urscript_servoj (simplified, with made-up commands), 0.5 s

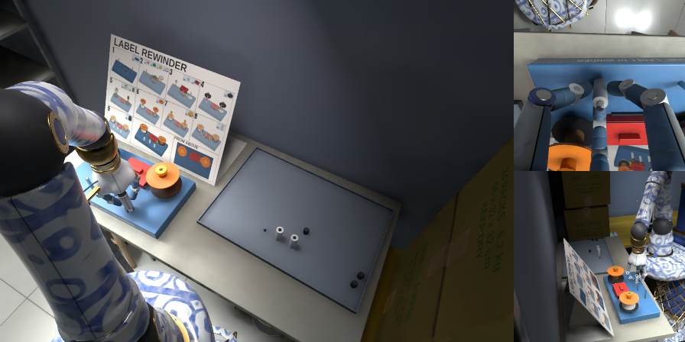R joints -27 12 -1 126 0 42 -14, 372 156 69, 0 0 -100, 76 65 0, 22, tips 0 -19 146, 17 10 146, -16 10 146. Torso joints 505. Camera -12 -192 756, 61 5 -79, 12 -99 4
servoj([-0.4722, 0.2081, -0.0103, 2.2051, 0.0015, 0.7249, -0.2418])
rq_move(216)
set_thumb([0.000, -0.019, 0.146])
set_index([0.017, 0.010, 0.146])
set_middle([-0.016, 0.010, 0.146])
set_torso([0.505])

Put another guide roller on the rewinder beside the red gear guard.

servoj([-0.4457, 0.0978, -0.0217, 2.1726, 0.0020, 0.8674, -0.2799])
rq_move(207)
set_thumb([0.000, -0.022, 0.147])
set_index([0.019, 0.011, 0.146])
set_middle([-0.019, 0.011, 0.147])
